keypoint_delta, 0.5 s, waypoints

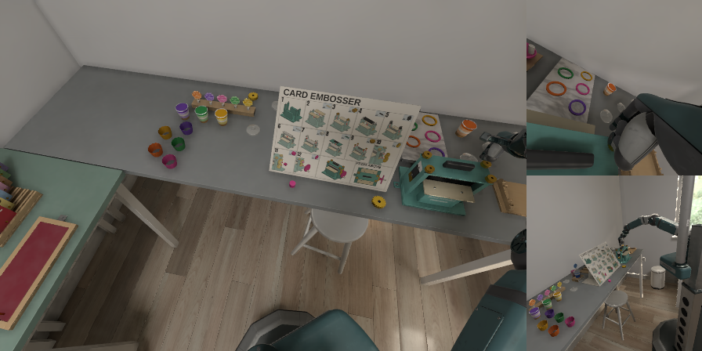R 664 606 436, 0 100 0, 64 0 77, 0, tips 21 44 80, 14 68 128, 6 44 75. Base. Head 64 58. Camera 1618, 0 85 53, 100 0 0

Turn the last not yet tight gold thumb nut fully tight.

R496476501501500501500500501t500500500i503480496m500500500 B500500502 E500500
